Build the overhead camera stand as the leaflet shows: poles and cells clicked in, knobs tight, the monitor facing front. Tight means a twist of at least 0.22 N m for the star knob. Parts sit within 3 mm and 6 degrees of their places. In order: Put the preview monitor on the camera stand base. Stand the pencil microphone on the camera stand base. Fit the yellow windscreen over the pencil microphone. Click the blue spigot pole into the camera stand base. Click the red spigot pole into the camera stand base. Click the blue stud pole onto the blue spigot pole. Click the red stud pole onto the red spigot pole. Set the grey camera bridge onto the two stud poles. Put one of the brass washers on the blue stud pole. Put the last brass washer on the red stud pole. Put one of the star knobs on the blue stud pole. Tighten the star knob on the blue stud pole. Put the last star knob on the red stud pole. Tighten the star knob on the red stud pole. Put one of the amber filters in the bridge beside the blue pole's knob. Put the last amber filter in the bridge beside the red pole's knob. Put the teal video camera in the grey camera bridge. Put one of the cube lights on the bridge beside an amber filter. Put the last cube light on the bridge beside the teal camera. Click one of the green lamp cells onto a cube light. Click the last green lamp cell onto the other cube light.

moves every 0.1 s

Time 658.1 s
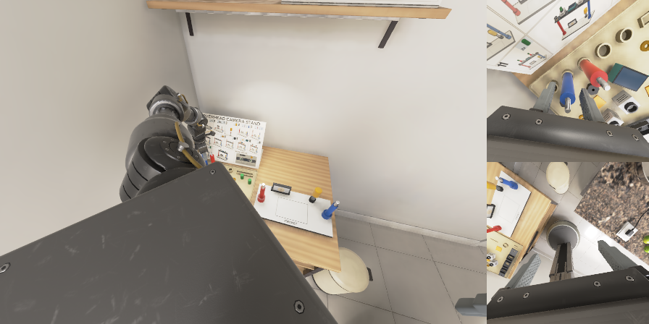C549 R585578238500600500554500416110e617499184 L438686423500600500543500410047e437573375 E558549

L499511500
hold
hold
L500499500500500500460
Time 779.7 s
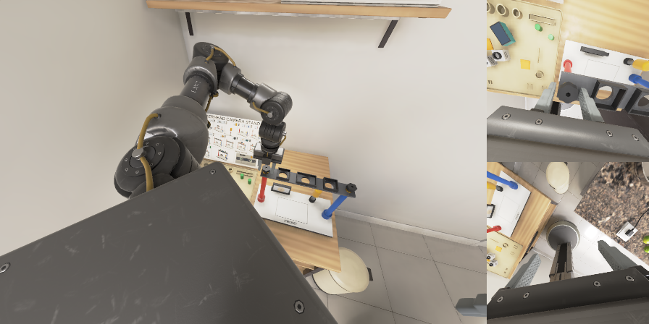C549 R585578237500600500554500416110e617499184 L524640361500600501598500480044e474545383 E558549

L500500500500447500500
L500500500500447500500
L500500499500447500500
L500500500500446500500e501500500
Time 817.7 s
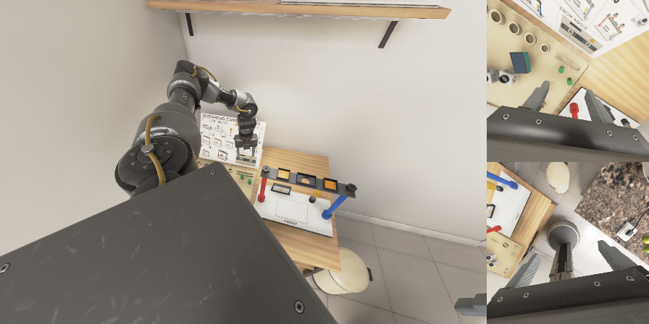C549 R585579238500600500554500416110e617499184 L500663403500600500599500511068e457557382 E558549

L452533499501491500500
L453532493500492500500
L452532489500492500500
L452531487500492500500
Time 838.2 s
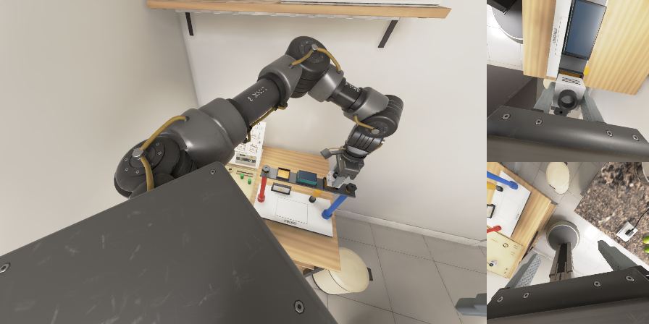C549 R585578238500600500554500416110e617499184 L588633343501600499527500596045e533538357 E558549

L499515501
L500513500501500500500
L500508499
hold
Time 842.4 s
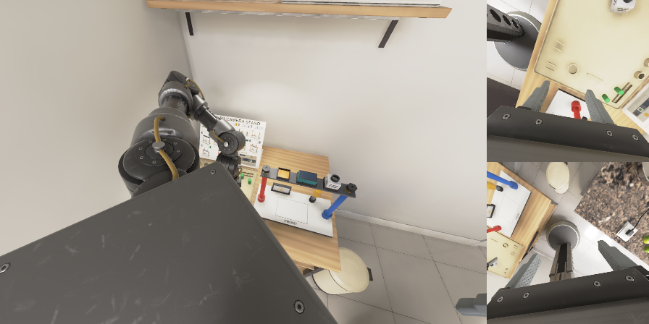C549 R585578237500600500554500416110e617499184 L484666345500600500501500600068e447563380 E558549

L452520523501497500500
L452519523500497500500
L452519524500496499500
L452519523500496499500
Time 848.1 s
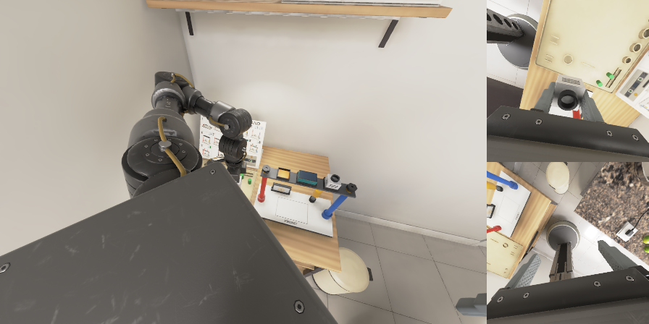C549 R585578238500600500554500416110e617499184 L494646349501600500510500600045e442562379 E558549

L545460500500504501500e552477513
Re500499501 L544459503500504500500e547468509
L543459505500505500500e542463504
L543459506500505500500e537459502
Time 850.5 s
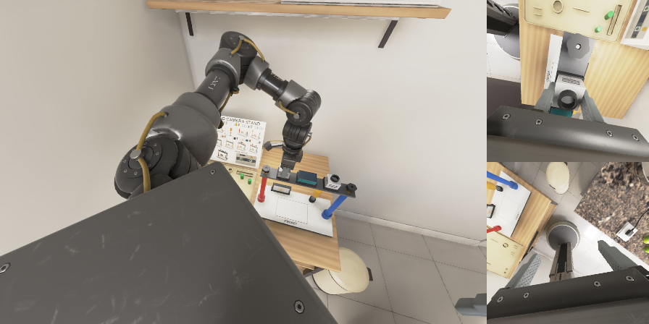C549 R585578238500600500554500416110e617499184 L542637356500600500528500596045e494539379 E558549

L500505500
hold
hold
hold
L499502500500499500515
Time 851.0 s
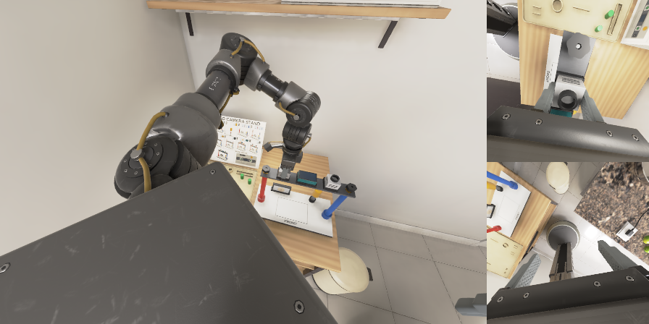C549 R585579238500600500554500416110e617499185 L542638356500600500528500596045e494540379 E558549

hold
hold
L500499500
L500497500
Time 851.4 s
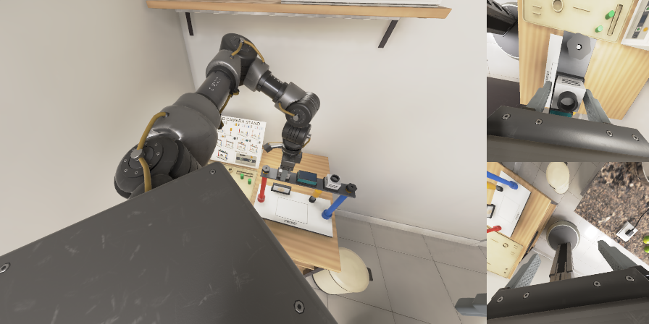C549 R585578238500600500554500416110e617499184 L542638356500600500527500596060e494540379 E558549

L500485500
L500472499
L500468499
L500471500500500500483
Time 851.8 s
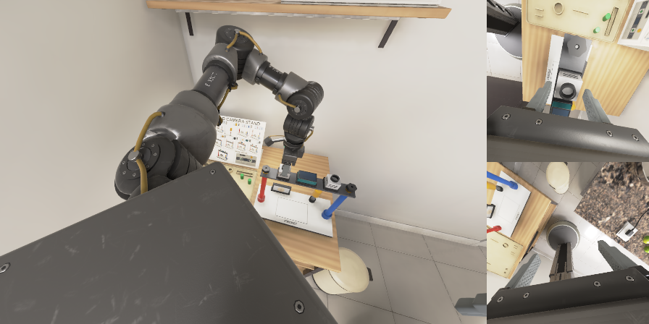C549 R585578238500600500554500416110e617499184 L542629356501600500527500596060e492535379 E558549

L499478502
L498486507e493489499
L493495520
L488502533
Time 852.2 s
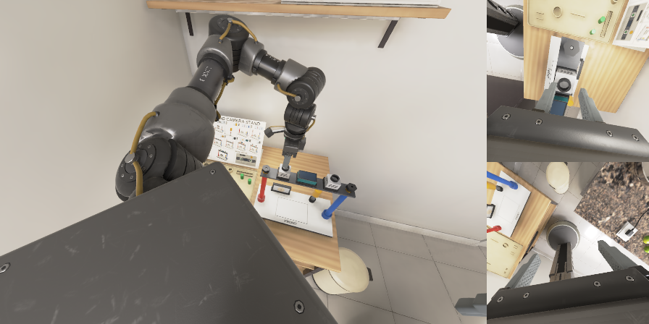C549 R585578238500600500554500416110e617499185 L541623360500600500527500596043e488531379 E558549

L483506544
L480509549
L477515548e474510505
L475522544e478512504
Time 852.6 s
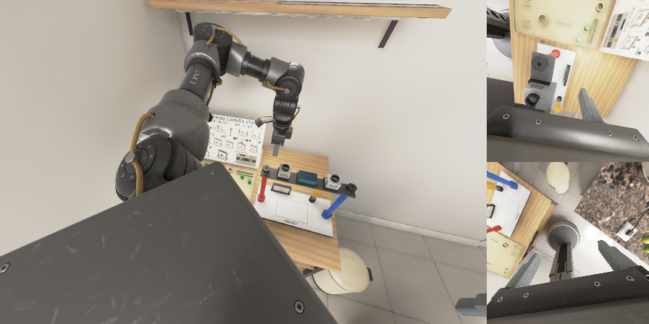C549 R585578237500600500554500416110e617499184 L533627378500600499527501596043e477535381 E558549

L473530535
L471537524
L470544513e477531504
L471547505e478534503
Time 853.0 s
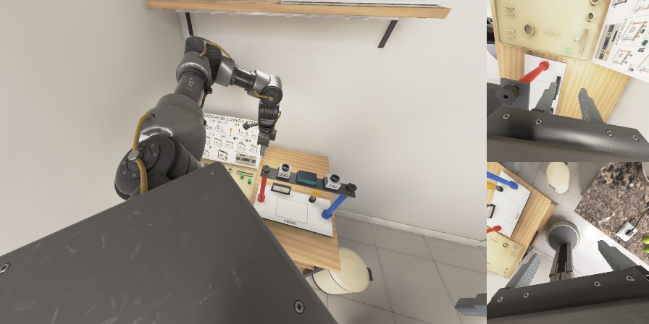C549 R585579238500600500554500416110e617499184 L522641389500600499527500596043e468544383 E558549

L473549501501499500500e483533501
L477550499
L480552499
L485553499500500500500e500531499
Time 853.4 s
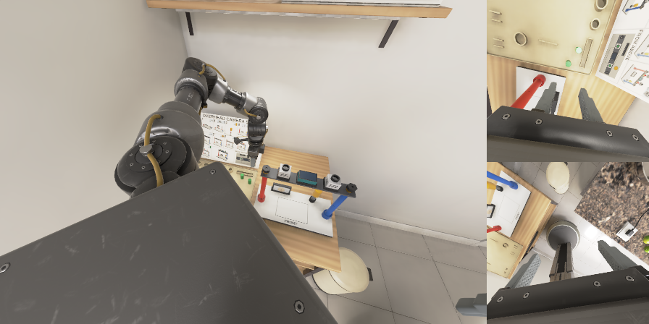C549 R585578238500600500554500416110e617499184 L512662389500600500526500597043e463556383 E558549

L490554499
L494554499
L497550500
L499545500
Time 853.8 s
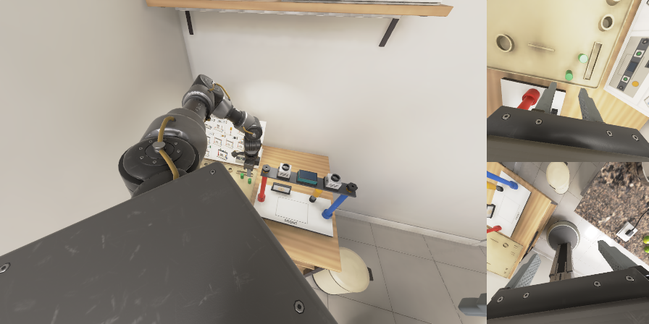C549 R585577238500600500554500416110e617498184 L509684389499600500526500596043e468568382 E558549

L500534500
L500524499
L501511499
L500503500
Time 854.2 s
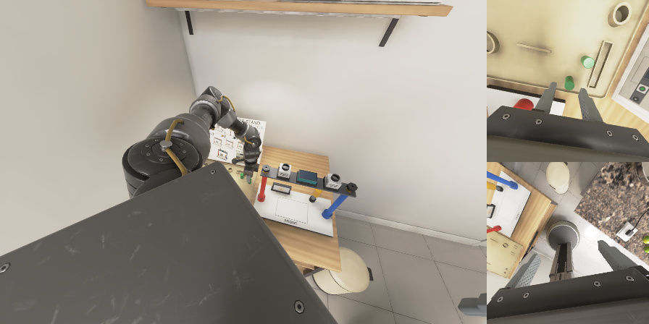C549 R585577238500600500554500416110e616499184 L508694389499600500526500596043e472576380 E558549

L500500500
hold
hold
Re502497502 L500510501
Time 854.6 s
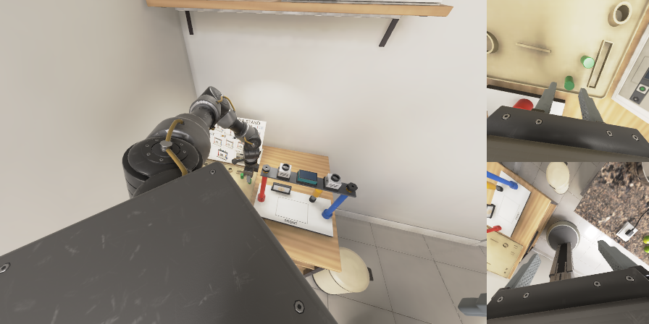C549 R585578238500600500554500416110e617499184 L509695389500600500526500597043e472576380 E558549

L501520502
L500524501
L500521500
L500511500
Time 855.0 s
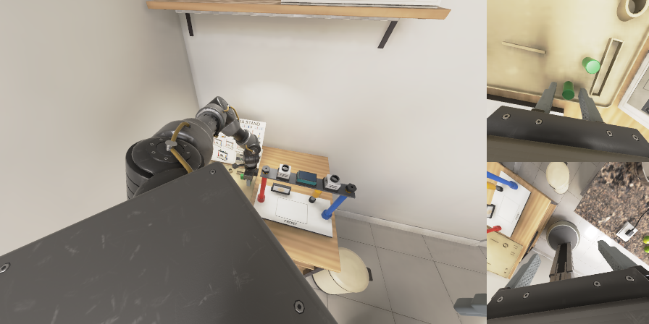C549 R585579237500600500554500416110e617499184 L508705389500600500526500596043e476583378 E558549

L500503500
hold
L500500500500500500460
L500500500500500500460
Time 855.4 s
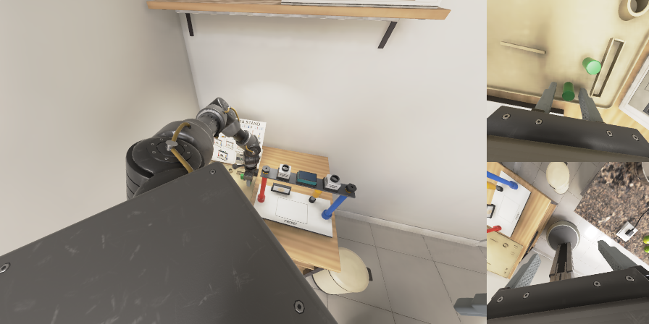C549 R585579238500600500554500416110e617499185 L509705390500600500526500596037e476584378 E558549

L500500500500500500460
L500500500500500500470
hold
hold
L500498500
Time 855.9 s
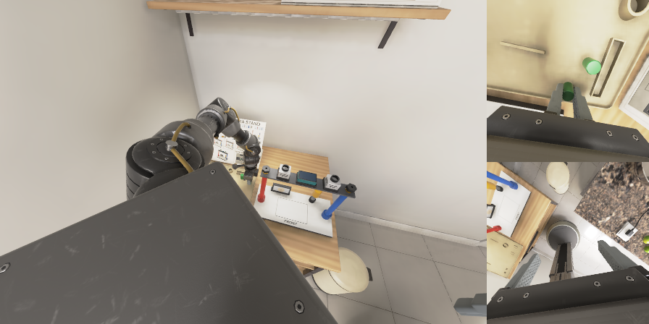C549 R585579238500600500554500416110e617499184 L509705390500600500526500596019e476584378 E558549

L500492500
L500487500
L500489500
hold
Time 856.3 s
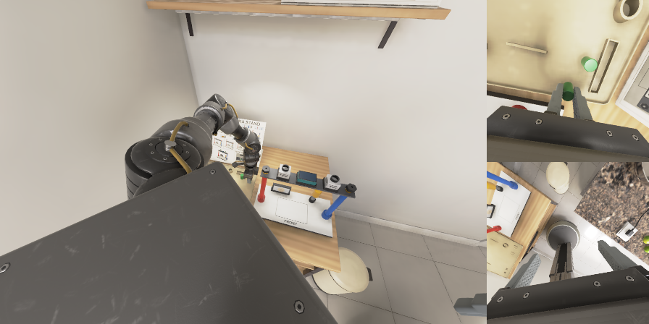C549 R585579238500600500554500416110e617499185 L509702390500600500526500596019e475581379 E558549

hold
hold
L500484500
L500466500
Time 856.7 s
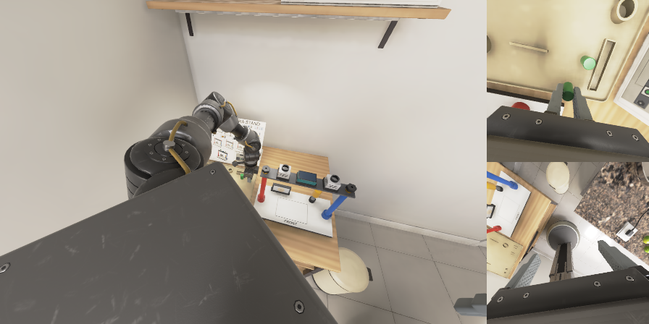C549 R585579237500600500554500416110e617499184 L509697390500600500526500596019e473580379 E558549

L499452500e480467508
L499446499e480465507
L502444499e481466505
L505444499e483470503
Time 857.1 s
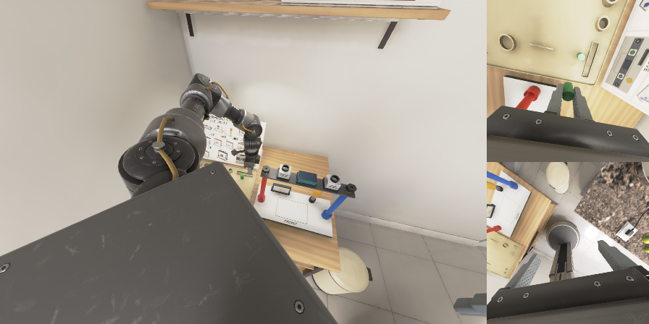C549 R585579238500600500554500416110e617499185 L509676390500600500526500596019e465566382 E558549

L511444498500501501500e490472502
L516445498500502501500e499475502
L522448497499503501500e508476502
L527450496499503500500
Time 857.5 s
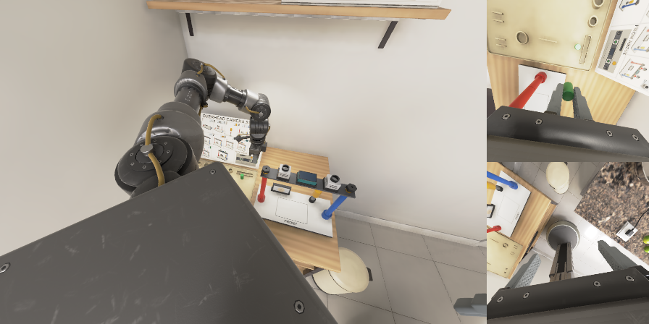C549 R585579237500600500554500416110e617499184 L516653389500600500529500596019e463555383 E558549

L534454494500504500500
L539458493500505501500
L542463492500505501500
L545466491500505500500e542475495
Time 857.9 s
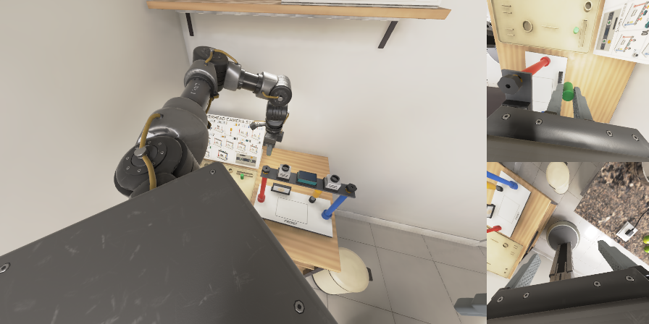C549 R585579238500600500554500416110e617499184 L532637386500600500535500594019e474547383 E558549

L546469488500506500500e545472492
L547470484500506500500e544475490
L546474478500506500500e546475486
L546478474500506500500e545478484
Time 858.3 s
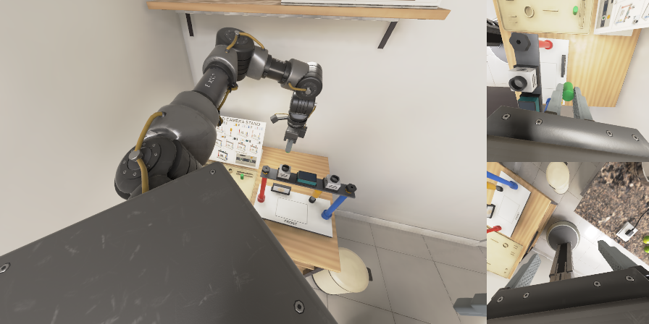C549 R585579238500600500554500416110e617499185 L551626379500600500543500590019e492537379 E558549

L544482470500506500500e542484483
L543486466500505500500e541490482
L541491462500506500500e541493480
L539494459500506499500
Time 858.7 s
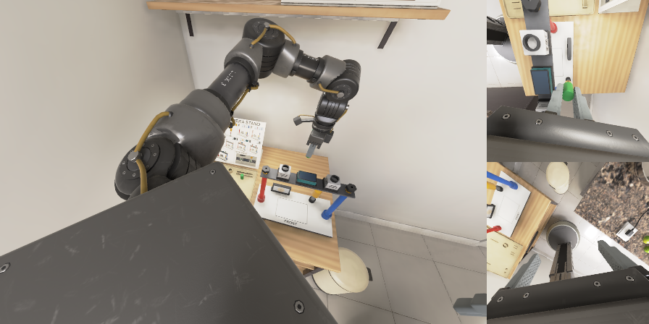C549 R585579238500600500554500416110e617499185 L569620365499600500551500586019e510531371 E558549

L538496457500506499500
L536496457500505500500
L534497460500505500500
L530499465500504500500
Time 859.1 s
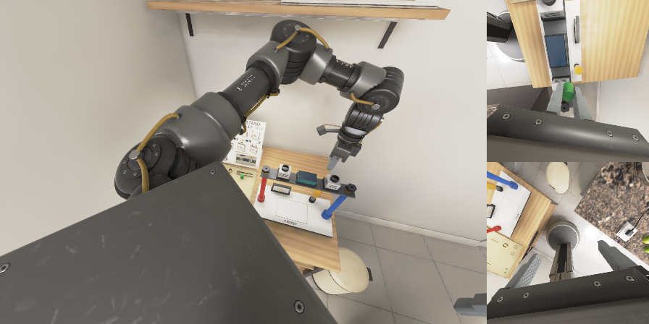C549 R585579238500600500554500416110e617499185 L584619348500600501557500582019e525531362 E558549

L521506476499503500500
L512512486e513505490
L504510495500501499500
hold
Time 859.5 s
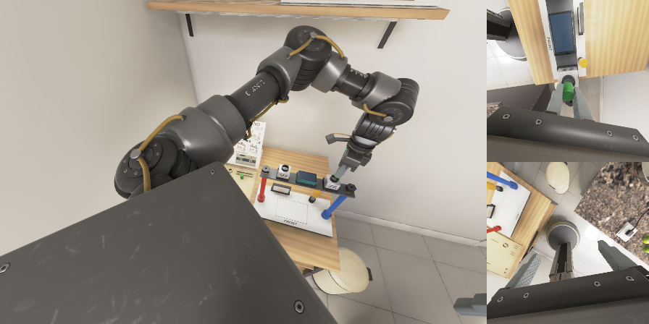C549 R585579238500600500554500416110e617499185 L588623342500600500559500581019e532533356 E558549

hold
hold
hold
L500506500
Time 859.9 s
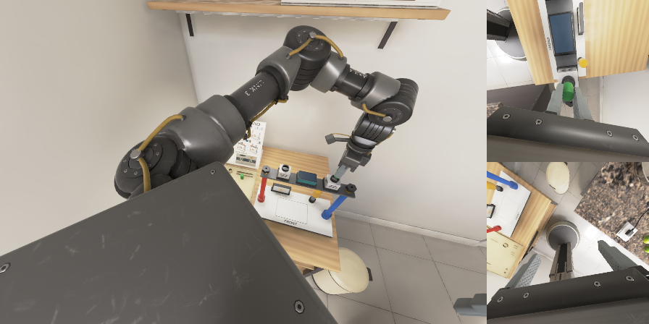C549 R585579238500600500554500416110e617499185 L588623343500600500559500581019e532533357 E558549

L500512500
L500514501499500500500
L500512501
L499511500
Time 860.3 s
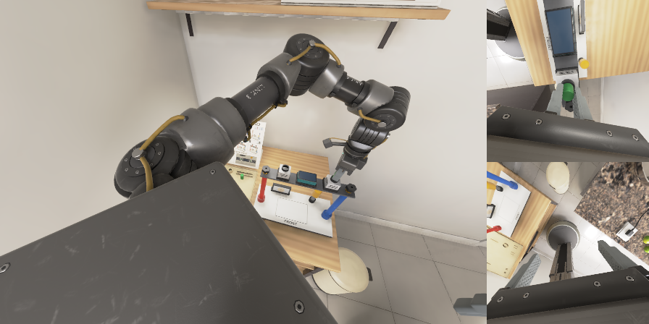C549 R585579238500600500554500416110e617499184 L588628343500600499559501581019e533536357 E558549

L500509499
L500510499
L500513500500500500500
L500513500
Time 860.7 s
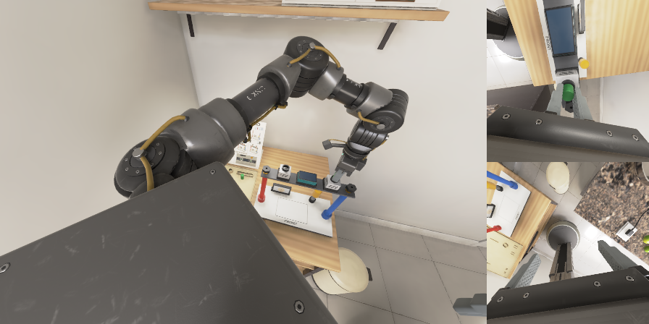C549 R585579238500600500554500416110e618500185 L589629343501600500558500581019e534538358 E558549

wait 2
L500508501
L500504501
L500500501
L500497500
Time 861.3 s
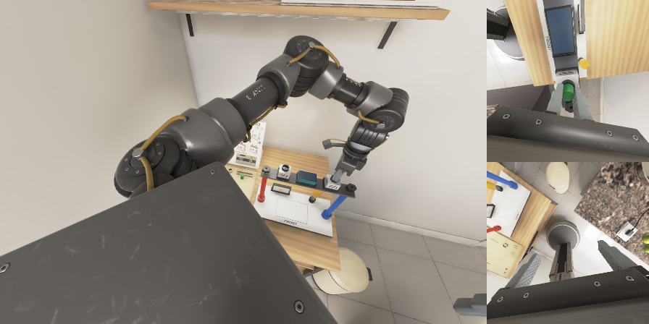C549 R585579238500600500554500416110e617499185 L588628343500600500559500581019e533537357 E558549

L500496500
hold
L499498500
hold
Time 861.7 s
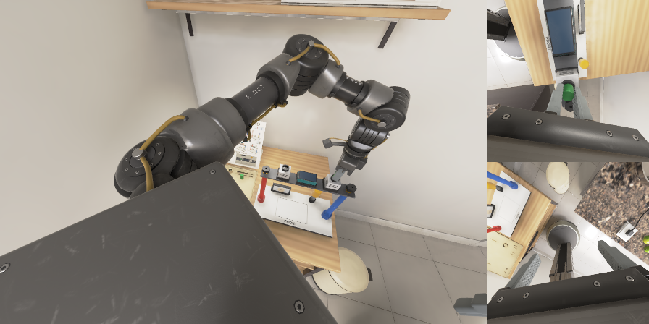C549 R585579238500600500554500416110e617499185 L588627343500600500559500581019e532537357 E558549

hold
hold
L500502500
L500503499500500500516
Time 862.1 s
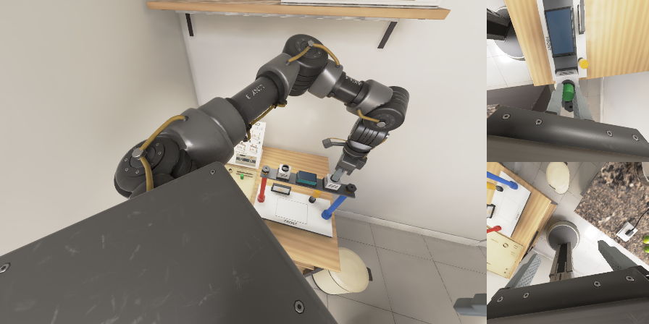C549 R585579238500600500554500416110e617499184 L588628343500600499559500581019e532537357 E558549

L499503499
hold
L500500500
L501497500
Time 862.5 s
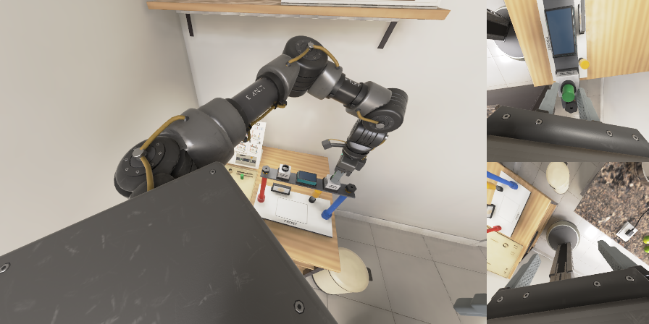C549 R585579238500600500554500416110e617499185 L588629343500600499559500581035e532537357 E558549

L501485500
L500470499500500500508e496477497
L499456499e494462493
L498449500e492459492
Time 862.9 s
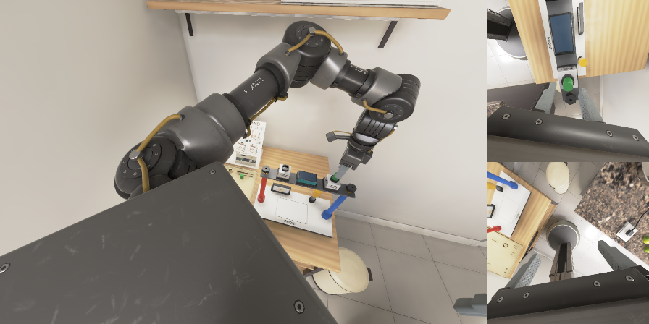C549 R585579237500600500554500416110e617499184 L588618343501600499559500581043e531529356 E558549

L493452501500502500500e488463495
L484463503500504500500e481465499
L469482508500507500500
L457500511500510501500
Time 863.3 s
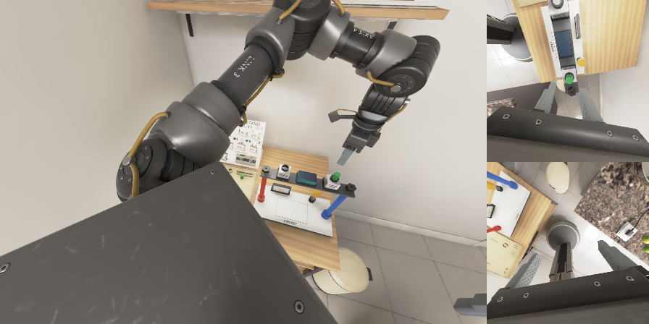C549 R585579238500600500554500416110e617499185 L581603344501600500563500578043e523515357 E558549

L450512513500512501500
L448517513500513500500
L447519513500513500500
L448520513500513501500
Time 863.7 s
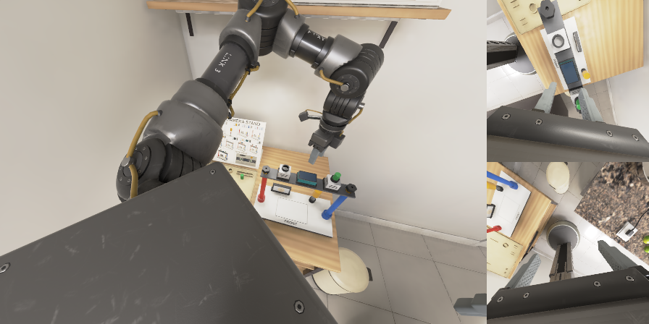C549 R585579237500600500554500416110e617499184 L561609349501600500576499565043e506517368 E558549

L451521515500513501500
L453523519500513501500
L455526522500513500500
L457528525500513500500
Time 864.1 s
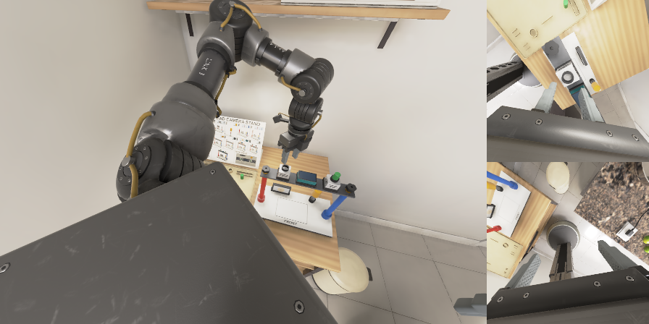C549 R585579238500600500554500416110e617499185 L541618357500600500587500550043e489525377 E558549

L459530527500513500500
L462531529500513501500
L467533530500513500500e463529509
L469534532500513500500e467531506
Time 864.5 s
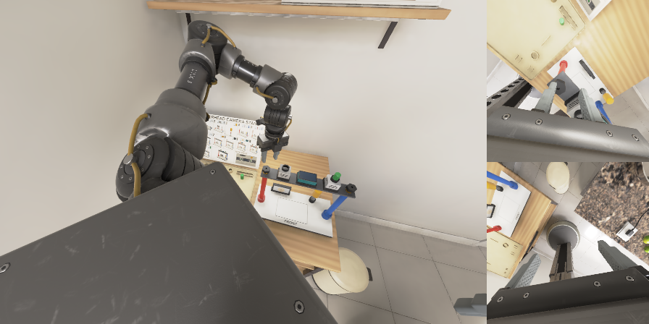C549 R585579238500600500554500416110e617499184 L525631368500600499595500533043e472535381 E558549

L470534533501513500500e465534505
L470534533501513500500e469533502
L470536533501512500500e473530500
L470537533501512500500e476525499
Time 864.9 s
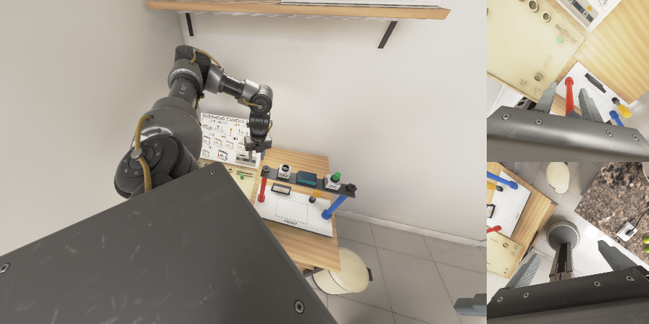C549 R585579237500600500554500416110e617499184 L513646381500600500599500515043e460548382 E558549

L472539530501511500500e482522499
Re500501499 L476542527501510500500e488523498
L480546523500509500500
L484548519500508499500
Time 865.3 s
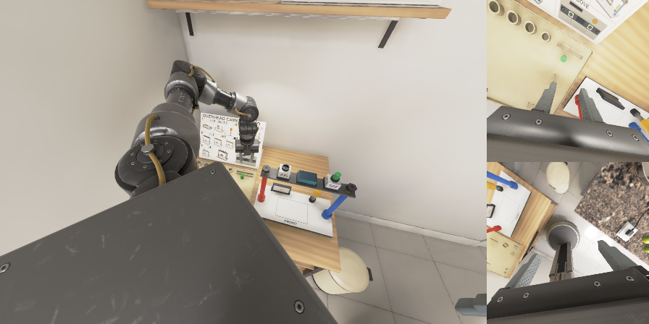C549 R585578238500600500554500416110e617499184 L502663393499600500600501501043e455558382 E558549

L487552515500507499500
L490553512501505499500
L494550507501503500500
L497545504
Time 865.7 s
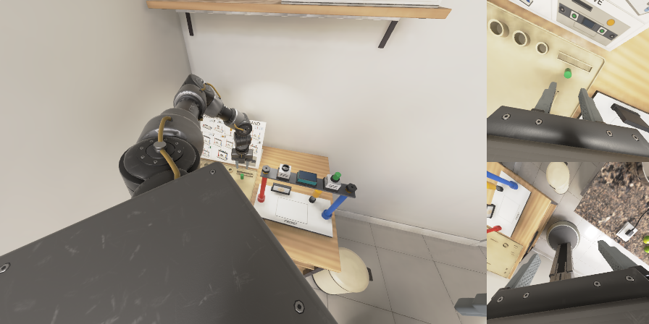C549 R585579237500600500554500416110e617499184 L497684398499600500600501493043e460568381 E558549

L500536501
L501525499500500499500
L501512499
L501504499
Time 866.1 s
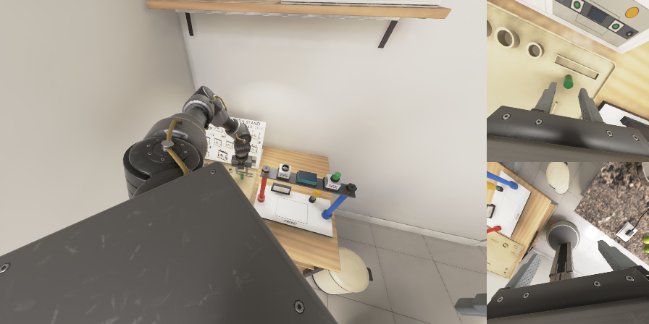C549 R585579238500600500554500416110e617499184 L497695399500600500600500493043e465575380 E558549

hold
hold
hold
L500510501
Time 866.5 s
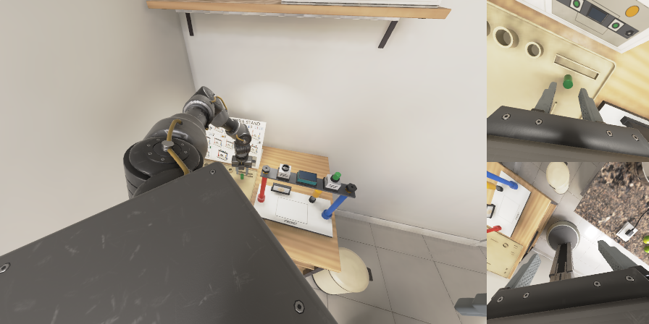C549 R585579238500600500554500416110e617499184 L497695399500600500600500493043e465576380 E558549

L499520502
L499524502
L500520501
L500512500
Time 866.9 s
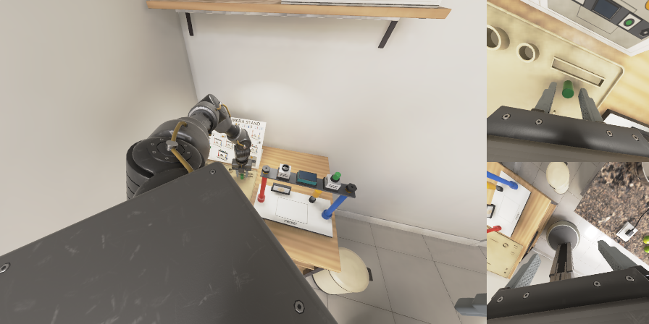C549 R585579238500600500554500416110e617499184 L497704399500600500600500493043e469582379 E558549

hold
hold
L500499499501500500460
L500500500501500500460
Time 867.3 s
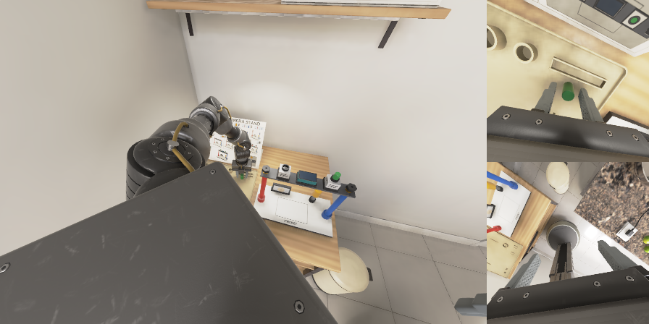C549 R585579238500600500554500416110e617499184 L497705399500600500600500493043e470583379 E558549

L500500500500500500460
L500500500500500500468
hold
hold
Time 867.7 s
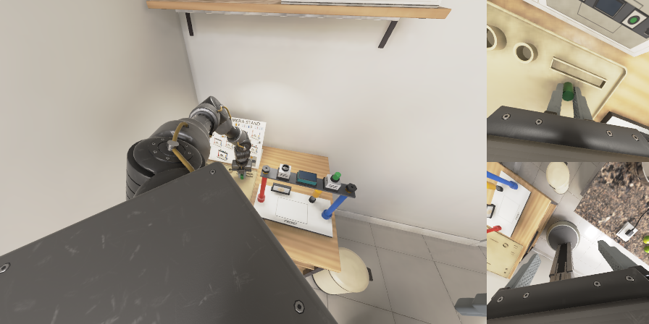C549 R585579238500600500554500416110e617499184 L497705399500600501600500493019e470583378 E558549

L500499500
L500492500
L500487500
L500489499
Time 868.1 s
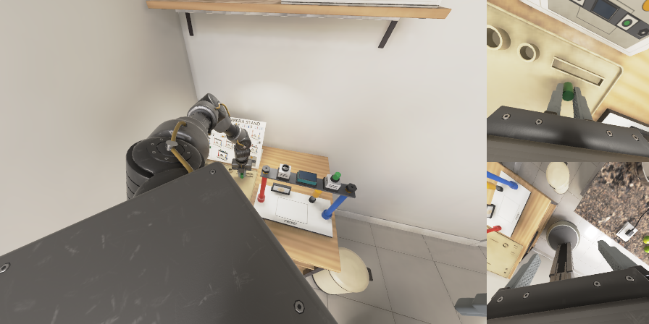C549 R585579238500600500554500416110e617499184 L497702399500600501600500493019e468581379 E558549

L500495500
hold
hold
hold
